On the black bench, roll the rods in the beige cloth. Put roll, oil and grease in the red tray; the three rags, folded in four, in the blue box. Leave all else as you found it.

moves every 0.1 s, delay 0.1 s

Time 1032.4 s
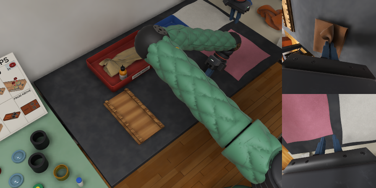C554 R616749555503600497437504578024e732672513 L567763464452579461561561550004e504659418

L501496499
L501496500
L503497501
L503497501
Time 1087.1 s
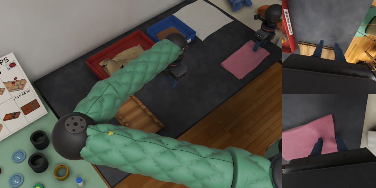C554 R646767522496600497578505563043e767681492 L524732437500600500563500422036e454657333

R496501495499500502497
R496501495
R496501495498500502497
R496501495
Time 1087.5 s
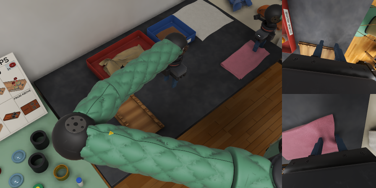C554 R646767521495600497578506563041e767681492 L524732437500600500563500422036e454657333

R496501495498500502497
R496501495
R496501496499499502497
R496502495
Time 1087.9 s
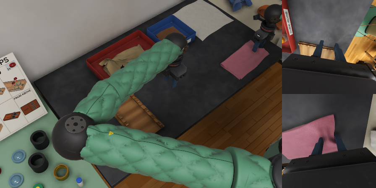C554 R645767521495600495578507562038e766681492 L524732437500600500563500422036e454657333

R496502496499500502497
hold
hold
hold
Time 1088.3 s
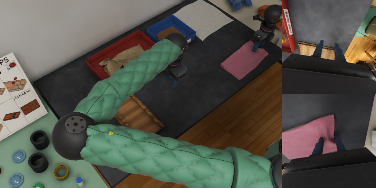C554 R644767520494600496578507562036e766681492 L524732437500600500563500422036e454657333

R498502496498499502497
R497501496499499501490
R497501496500500500500
R497501497500500500490
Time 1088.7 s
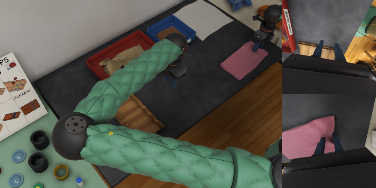C554 R644767520494600495578507563027e766681492 L524732437500600500563500422036e454657333

R497501497500500501490
R498501497500500501491
R499501497500499501491
R499501498500499500494
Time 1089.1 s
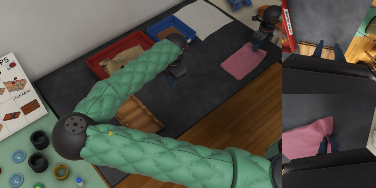C554 R643767519494600496578508563011e766681493 L524732437500600500563500422036e454657333

R500501498500500500494
hold
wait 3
R500500499
R499498498500500499500
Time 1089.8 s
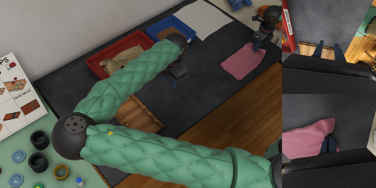C554 R643767519494600495578508563003e766681493 L524732437500600500563500422036e454657334

R498494497
R497489496501500499500
R497485495
R496484495501500499500
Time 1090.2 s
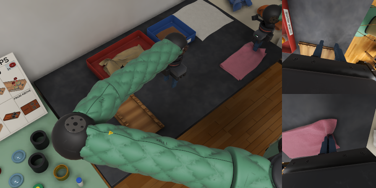C554 R642765518495600496578507563003e765681493 L524732437500600500563500422036e454657333

R496483495501500499500e492495507
R496484495501500498500
R495485495501500498500
R494486494502500498500
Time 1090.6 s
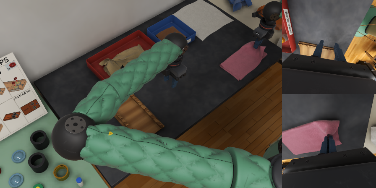C554 R640758517497600497578504563003e764679494 L524732437500600500563500422036e454657333

R494487493502500497500
R493487492502500497500
R492488491503499496500
R491490491504499496500
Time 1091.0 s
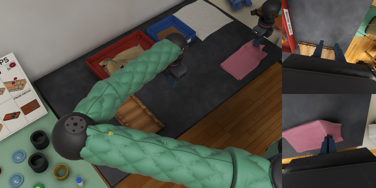C554 R637753514500600500578500563003e761678496 L524732437500600500563500422036e454657333

R490491491504499496500
R491491490504500495500
R492492491503500496500
R493493492503499497500
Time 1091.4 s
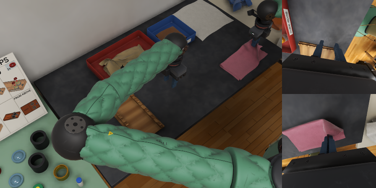C554 R633749511507600506577491563003e755677501 L524732437500600500563500422036e454657333

R495495494502499497500
R497496496501500498500
hold
R500498498
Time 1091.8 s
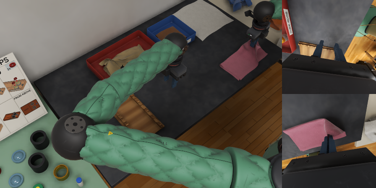C554 R631748509511599509576486564003e750676503 L524732437500600500563500422036e454657334

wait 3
R500499499
R502501500499500501500
R504502502498500503500
R506503504497500504500
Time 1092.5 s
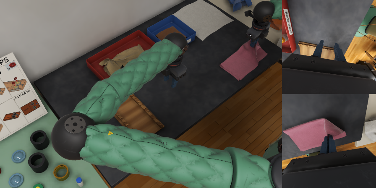C554 R632748509510599507576488564003e752677502 L524732437500600500563500422036e454657333

R507505505497501505500
R508506506497501505500
R508505506496500505500
R508506506495500505500
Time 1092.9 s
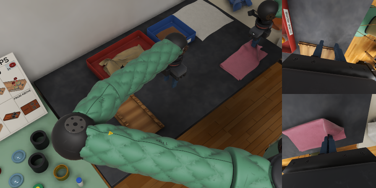C554 R634751512504600503577495563003e757678499 L524732437500600500563500422036e454657333

R507507506496501505500
R507508506496501506500
R507508505496500506500
R507508504496500505500
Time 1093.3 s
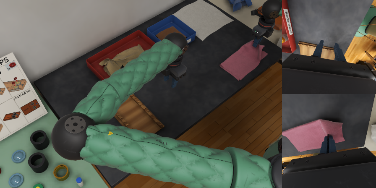C554 R638755515495600496578506563003e763679495 L524732437500600500563500422036e454657333

R506509504497500505500
R505510504497500505500
R505510504496500504500
R505510504496500504500
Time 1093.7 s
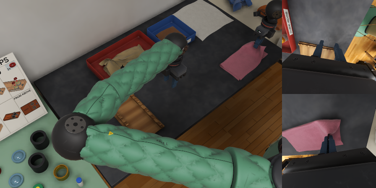C554 R641760517487599490577516562003e768680491 L524732437500600500563500422036e454657333

R504509503497500505500
R503507502497501504500
R503505500498501503500
R502502499499500502500
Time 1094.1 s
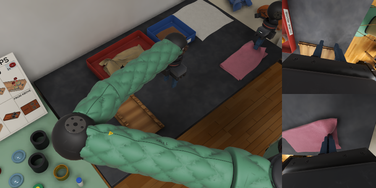C554 R642764519482597485576524561003e770681489 L524732437500600500563500422036e454657333

R500500499
hold
hold
hold
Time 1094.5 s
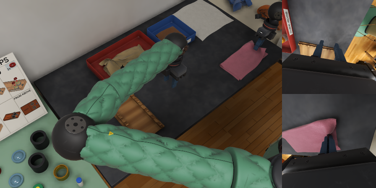C554 R643765519480597484575526561003e770681489 L524732437500600500563500422036e454657333

R501497499500500500523
R502495500
R503494501
R503494501
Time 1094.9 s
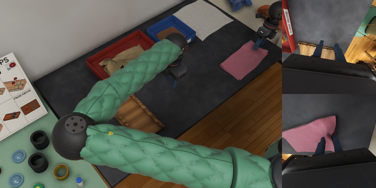C554 R643764520480597484575526561026e771681488 L524732437500600500563500422036e454657333

R503493501
R504492502
hold
hold
